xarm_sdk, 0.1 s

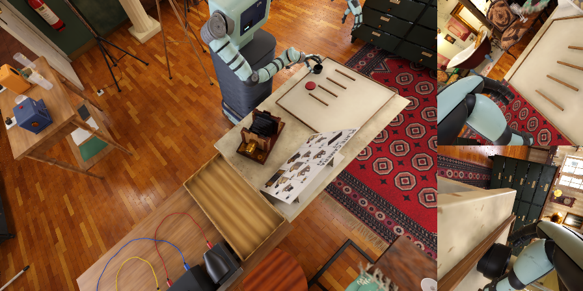R 421 211 39, 81 15 -57, -18 98 0, 70, tips 13 -2 105, 20 81 105, 5 81 105. L 460 335 250, 0 0 -100, -98 17 0, 56, tips 13 -4 104, 20 -74 105, 5 -73 105. Base. Camera 859 -707 1037, -43 13 -89, 64 74 -20
right.set_servo_cartesian([421.3, 210.5, 39.3, 179.7, 55.3, -169.9])
right.set_gripper_position(742)
right.move_thumb(12.8, -2.0, 105.1)
right.move_index(19.7, 80.8, 105.5)
right.move_middle(5.5, 81.1, 105.3)
left.set_servo_cartesian([460.3, 334.8, 250.4, 179.8, 0.2, -100.1])
left.set_gripper_position(595)
left.move_thumb(12.9, -4.5, 104.4)
left.move_index(20.0, -73.7, 105.3)
left.move_middle(5.1, -73.3, 105.2)
base.move(0.0, 0.0, 0.0)

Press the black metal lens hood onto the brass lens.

right.set_servo_cartesian([430.3, 211.8, 32.6, 179.8, 55.2, -169.8])
right.set_gripper_position(761)
right.move_thumb(12.9, -3.1, 104.8)
right.move_index(19.6, 81.3, 105.4)
right.move_middle(5.4, 82.0, 105.2)
left.set_servo_cartesian([460.2, 334.9, 250.4, 179.8, 0.3, -100.1])
left.move_thumb(13.0, -4.6, 104.4)
left.move_index(20.0, -73.0, 105.3)
left.move_middle(5.2, -73.5, 105.3)
base.move(0.0, 0.1, 0.0)
